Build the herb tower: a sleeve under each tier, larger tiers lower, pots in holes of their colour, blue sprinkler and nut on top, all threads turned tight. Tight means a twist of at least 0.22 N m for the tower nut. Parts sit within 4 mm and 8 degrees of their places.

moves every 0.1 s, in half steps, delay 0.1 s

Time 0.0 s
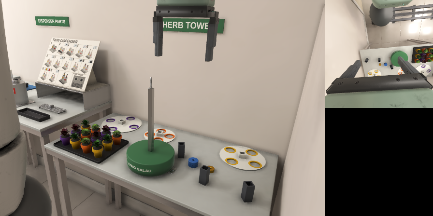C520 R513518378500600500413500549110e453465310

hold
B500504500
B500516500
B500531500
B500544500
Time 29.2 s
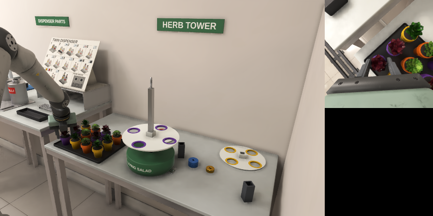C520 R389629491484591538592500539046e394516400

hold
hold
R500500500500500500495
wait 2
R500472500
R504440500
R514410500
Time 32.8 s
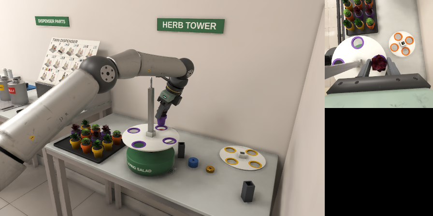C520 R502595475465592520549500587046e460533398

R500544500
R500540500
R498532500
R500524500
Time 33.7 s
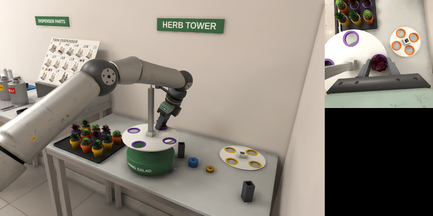C520 R502605475465592520549500587046e460535399

hold
hold
hold
R504484498
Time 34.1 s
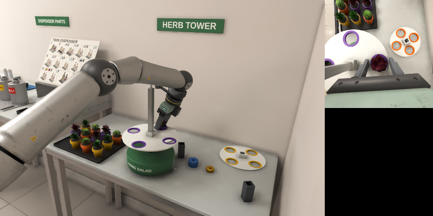C520 R502605475465592520549500587059e460535399

R510458495
R515424490
R517398490
R509382491498502500500
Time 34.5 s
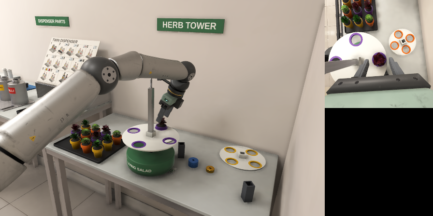C520 R504590473465592520549500587059e462533397

R495378494498504500500
R478378498498506498500
R458384505498512496500
R433402513496516496500
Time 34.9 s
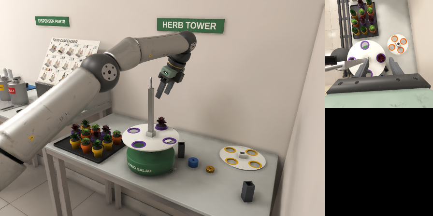C520 R500563473468593520554500584059e460529395

R410426520496520496500
R392456526496522496500
R382482529495522494500
R383510531493522495500
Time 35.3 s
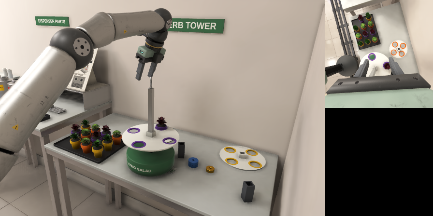C520 R477552478474594522567501574059e441513393

R385528533494520497500e411462496
R389542532496520496500e417474499
R393552534498520496500
R395560532496518496500
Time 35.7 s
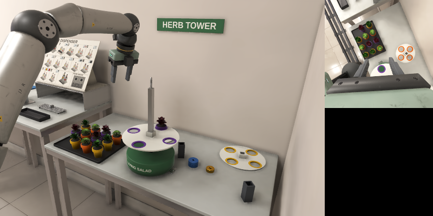C520 R456560484480596521577502564059e427507392

R399566531496518496500
R403572533496518496500
R407576530496518496500
R409582530495516494500
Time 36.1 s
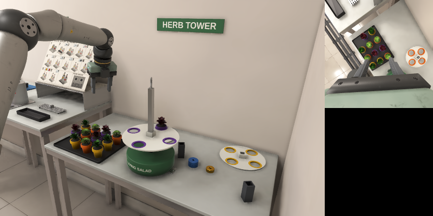C520 R434574491485597521585502553059e414507393

R411584530497516494500
R415586530498516496500
R419590529498512498500
R421594529498508498500
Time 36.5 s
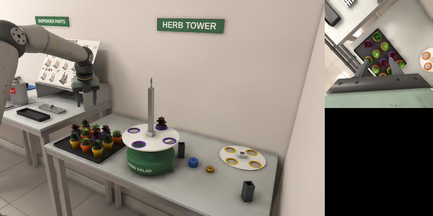C520 R412596498491598519591500542059e400515401

R426596526500506500500
R438588523
R458568517500500500500
R477542509
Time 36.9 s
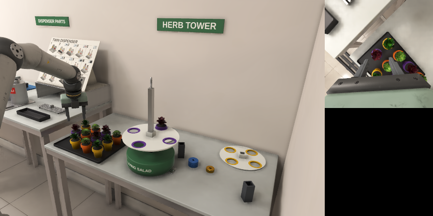C520 R399615503492598519592500539059e393525408

R490518503
hold
hold
R502500500
hold
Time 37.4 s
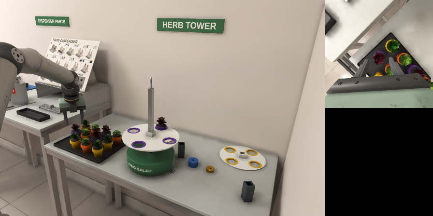C520 R398617503492598519592500539059e393527408

hold
hold
R500526502
R500552504
R498560504
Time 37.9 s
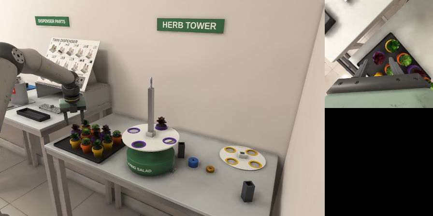C520 R398619503492598519592500539059e393528409

R498550502
R500530502
hold
hold
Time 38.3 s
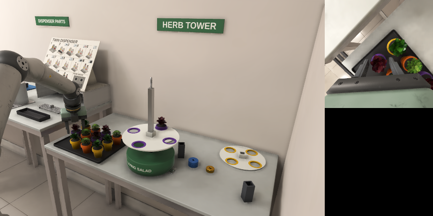C520 R398630504492598519592500539059e393533412

R500500500500500500483
hold
hold
hold
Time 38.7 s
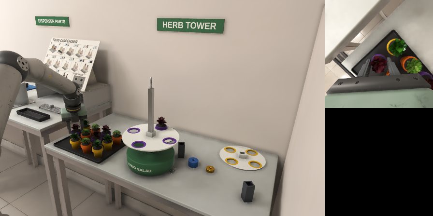C520 R398629504492598519592500539046e393533412

hold
R500500500500500500495
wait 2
R500472500
R502442498
R509410491
R520396484
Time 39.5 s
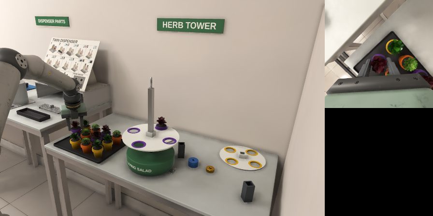C520 R398623504492598519592500539046e393530410

R539392470500502500500
R556402458500506500500
R570418444500508500500
R582434437498508500500
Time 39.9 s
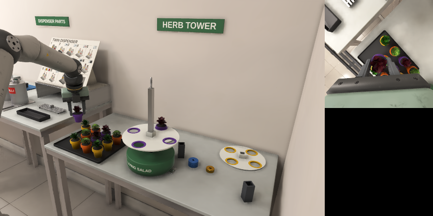C520 R406601498492598520593500537046e396516401

R589448430498508500500
R591458428500510500500
R592468425500510500500
R594476425498508500500
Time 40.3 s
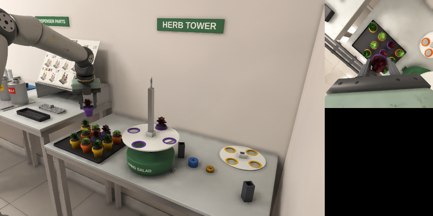C520 R425589483493598520595500531046e403503389

R596482425498510500500
R596486423500510500500
R596492423500510500500
R598498423500510498500
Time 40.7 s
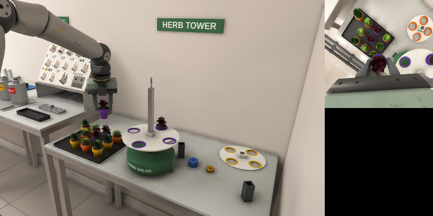C520 R446584466495598521597500524046e410496379

R596504423498510498500
R596508421498510500500
R594520423500508500500
R585530430500506500500
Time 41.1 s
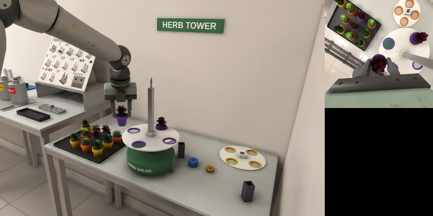C520 R467585449496598520599500517046e417492372

R559538451
R535540472
R515526488
hold
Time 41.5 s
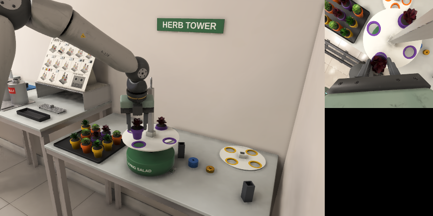C520 R482593438497598520599500514046e424494373

hold
hold
R500500500
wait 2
R500518500502500500500
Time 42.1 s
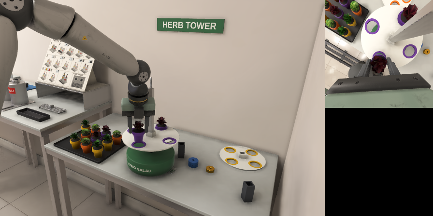C520 R482594438497598520599500514046e424494373

R502536500
R502544500
R500542498e502512522
R500534498
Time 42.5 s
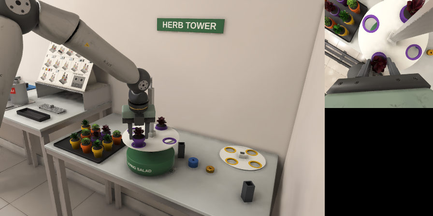C520 R482601438497598521599500514046e425495375

R500524500
R502514500
R500504500
hold
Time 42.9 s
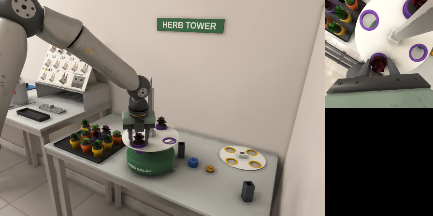C520 R482606438497598521599500514046e426497378

hold
R500500500500500500513
hold
hold
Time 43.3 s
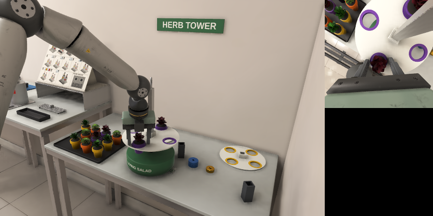C520 R482606438497598521599500514059e426497378

hold
R500496500
R500474496
R499448494
R496434496
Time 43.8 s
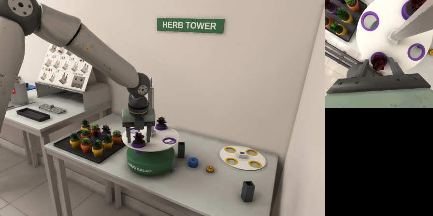C520 R482600437497598521599500514059e424495375

R487438506498498500500
R461456530492496499500
R436480557487492495500
R422502575483490494500
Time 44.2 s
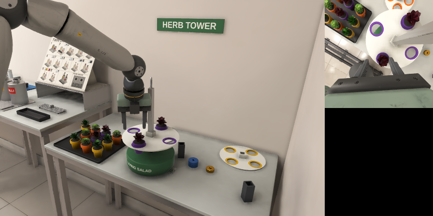C520 R474590443498599516598499518059e419494374

R418512577481490496500
R416522580481488496500
R416528580481488496500
R418534577483488496500
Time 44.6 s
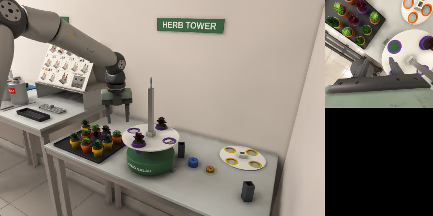C520 R455594460501600502597499526059e411502388

R420538577483490496500
R422542575483490496500
R426548575483488496500
R427556570483488496500
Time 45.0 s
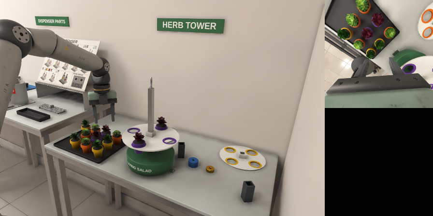C520 R438603477505599489594499534059e404517403

R434562562485490496500
R454558543490494497500
R475548525
R491528511500500500500
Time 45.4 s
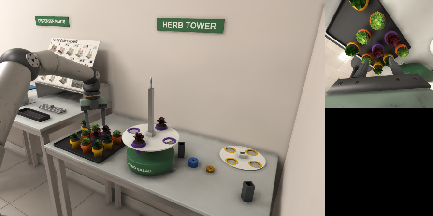C520 R428616487508598481592500539059e401533414

R498510502
hold
hold
hold
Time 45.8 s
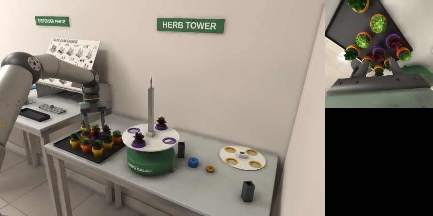C520 R427617487508598481592500539059e401534414

R500524500
R502550498
R504560498498498500500
R502550498
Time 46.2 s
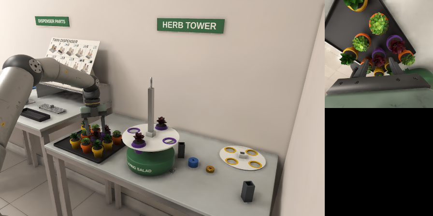C520 R428626487508598481592500539059e401537416

R500530500
R500510498
hold
R500498500500500500483
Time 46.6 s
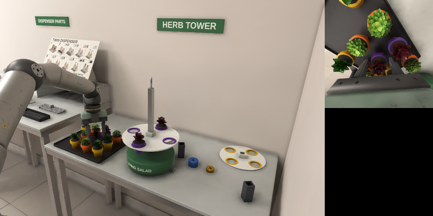C520 R428629486508598481592500540059e401539416

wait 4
R500500500500500500495
hold
hold
R500474500
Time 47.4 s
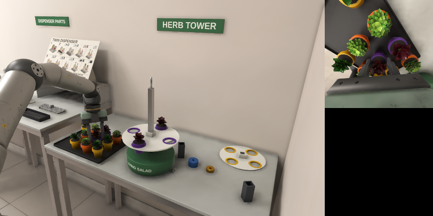C520 R428629486508598481592500540045e401539416

R502444500
R511416493
R527402485
R547402473
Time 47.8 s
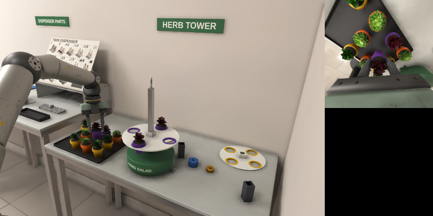C520 R430613485508598481592500540045e402531412

R568414462
R586432454
R593446451
R599456451
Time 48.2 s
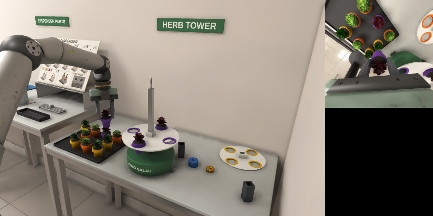C520 R448597476508598481592500540045e409520406

R603462452
R600472459
R589482468
R562504479
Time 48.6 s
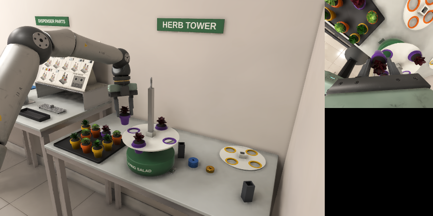C520 R469591467508598481592501540045e419516402

R533522490
R512520499
R504506500
hold
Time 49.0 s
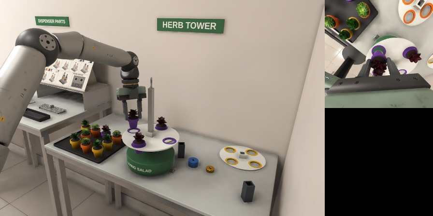C520 R474594466508598481592500540045e421517403

hold
hold
R500518498
R502536498
R502544498
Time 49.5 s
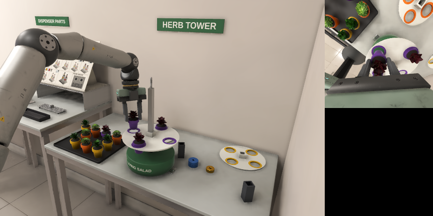C520 R474598465508598480592500540045e421518404

R500540500
R500532500
R500524500
R500514500
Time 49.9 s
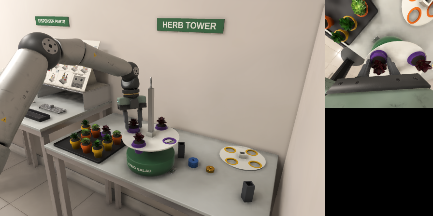C520 R474604465508598480592500540045e421520405

hold
hold
hold
R500500500500500500513
hold
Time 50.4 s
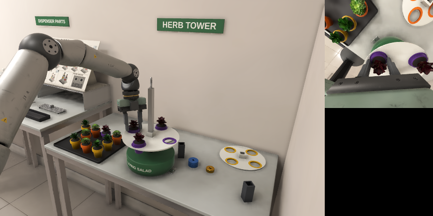C520 R474606465508598481592500540045e421520405

hold
hold
R498484502
R497458506
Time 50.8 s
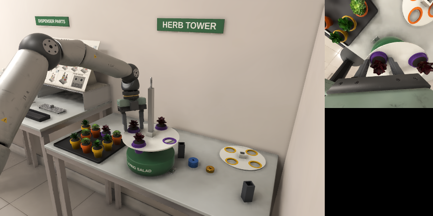C520 R474606465508598481592500540058e421520405

R493438511502500500500
R488434515
R469448532506500503500
R444476555515500506500
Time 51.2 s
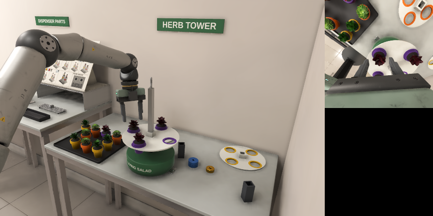C520 R472592468508598482592500540058e420517403

R423506571521500510500
R414530578525500509500
R414546578525502509500
R416554574525500511500
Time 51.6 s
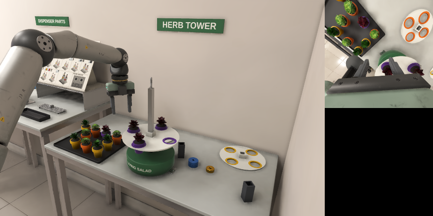C520 R457594481502600496592500540058e417518404

R421564569525500511500
R429574564523500510500
R445574550519500508500
R467564530513500505500
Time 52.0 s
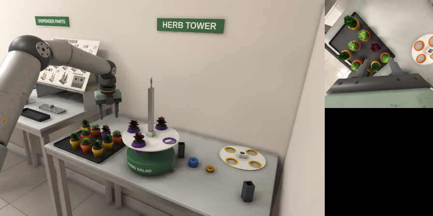C520 R440607497494599513592500539058e413523408

R485542514
R494520505
hold
hold
